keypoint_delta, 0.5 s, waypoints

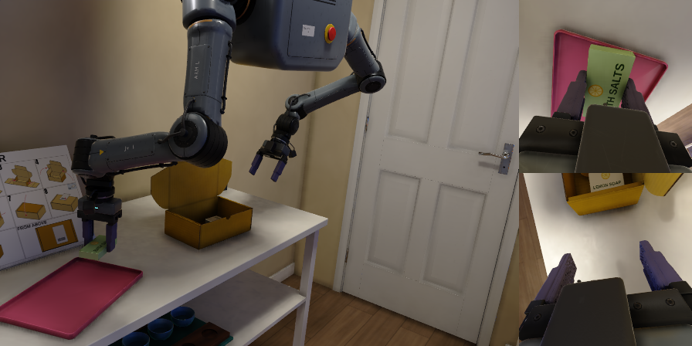R 55 449 1633, -36 83 -43, -77 0 64, 90. L -361 525 1109, -1 100 1, 99 1 -15, 49. Base. Camera 610, 2 26 96, 100 -9 0

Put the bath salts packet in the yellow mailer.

R500500500 L611465624485500535514500463 B500500500
